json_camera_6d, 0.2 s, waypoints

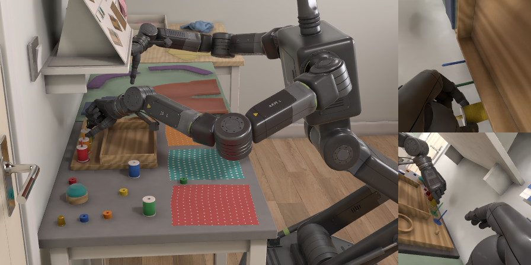R -258 -199 1999, -23 96 -18, -32 -25 -92, 96, tips 15 -12 123, 21 106 124, 4 106 125, -13 107 122, -28 104 102. L -332 -1 1702, -78 63 3, 26 36 -89, 14, tips 16 -26 124, 16 -65 125, 7 -45 63, -11 -43 56, -22 -42 51. Base. Camera 1478, 0 -93 -38
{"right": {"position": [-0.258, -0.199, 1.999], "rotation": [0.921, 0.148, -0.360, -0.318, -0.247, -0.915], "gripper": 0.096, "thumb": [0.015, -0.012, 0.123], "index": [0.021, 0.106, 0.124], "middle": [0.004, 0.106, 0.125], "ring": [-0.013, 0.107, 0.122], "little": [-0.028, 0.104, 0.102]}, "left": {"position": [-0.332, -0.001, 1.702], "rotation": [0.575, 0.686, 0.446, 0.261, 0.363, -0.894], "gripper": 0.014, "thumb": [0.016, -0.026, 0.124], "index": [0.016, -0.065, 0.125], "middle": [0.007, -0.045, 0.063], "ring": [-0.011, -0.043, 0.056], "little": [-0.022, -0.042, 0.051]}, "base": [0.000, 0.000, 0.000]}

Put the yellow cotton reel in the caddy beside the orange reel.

{"right": {"position": [-0.258, -0.199, 1.999], "rotation": [0.921, 0.149, -0.360, -0.318, -0.246, -0.916], "gripper": 0.096, "thumb": [0.015, -0.012, 0.123], "index": [0.021, 0.106, 0.124], "middle": [0.004, 0.106, 0.125], "ring": [-0.013, 0.107, 0.122], "little": [-0.028, 0.104, 0.102]}, "left": {"position": [-0.332, 0.004, 1.705], "rotation": [0.575, 0.686, 0.446, 0.261, 0.363, -0.894], "gripper": 0.000, "thumb": [0.017, -0.037, 0.122], "index": [0.017, -0.055, 0.123], "middle": [0.007, -0.045, 0.063], "ring": [-0.010, -0.042, 0.056], "little": [-0.022, -0.042, 0.051]}, "base": [0.000, 0.000, 0.000]}
